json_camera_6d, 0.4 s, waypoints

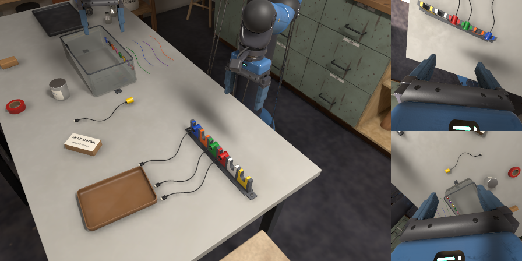R -278 -312 927, -5 75 66, -95 16 -26, 94. L 133 -95 848, -6 76 64, -71 -48 51, 94. Base. Camera 733, 0 -70 -72
{"right": {"position": [-0.278, -0.312, 0.927], "rotation": [0.298, 0.638, -0.710, -0.953, 0.161, -0.255], "gripper": 0.094}, "left": {"position": [0.133, -0.095, 0.848], "rotation": [-0.697, 0.430, -0.573, -0.714, -0.483, 0.506], "gripper": 0.094}, "base": [0.000, 0.000, 0.000]}

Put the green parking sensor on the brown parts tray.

{"right": {"position": [-0.279, -0.313, 0.928], "rotation": [0.298, 0.637, -0.711, -0.953, 0.161, -0.255], "gripper": 0.094}, "left": {"position": [0.133, -0.096, 0.848], "rotation": [-0.698, 0.429, -0.574, -0.714, -0.483, 0.507], "gripper": 0.094}, "base": [0.048, 0.013, -0.169]}
